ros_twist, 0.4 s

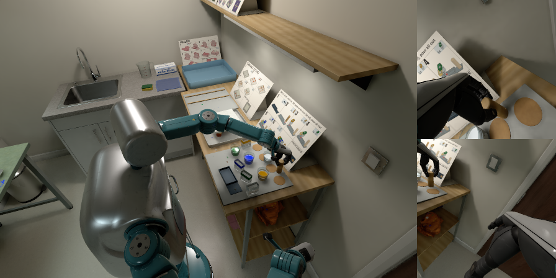R 495 -293 1026, 0 28 -96, 100 2 0, 71, tips 15 -12 123, 16 105 124, 6 43 74. L 696 128 982, 0 0 -100, -100 -3 0, 19, tips 15 -29 124, 22 -63 125, 4 -64 125. Base. Camera 183 -503 1832, 16 73 -66, 96 -26 -6

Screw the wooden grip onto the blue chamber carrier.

right_twist: {linear: {x: 0.000, y: 0.000, z: 0.000}, angular: {x: 0.00, y: 0.00, z: 0.00}}
right_gripper: {position: 0.071}
right_thumb: {thumb_x: 0.000, thumb_y: 0.000, thumb_z: 0.000}
right_index: {index_x: 0.000, index_y: 0.000, index_z: 0.000}
right_middle: {middle_x: 0.000, middle_y: 0.000, middle_z: 0.000}
left_twist: {linear: {x: 0.000, y: 0.000, z: 0.016}, angular: {x: 0.00, y: 0.00, z: 0.00}}
left_gripper: {position: 0.005}
left_thumb: {thumb_x: 0.000, thumb_y: -0.007, thumb_z: -0.004}
left_index: {index_x: -0.001, index_y: 0.003, index_z: 0.000}
left_middle: {middle_x: 0.000, middle_y: 0.000, middle_z: 0.000}
cmd_vel: {linear: {x: 0.000, y: 0.000}, angular: {z: 0.000}}
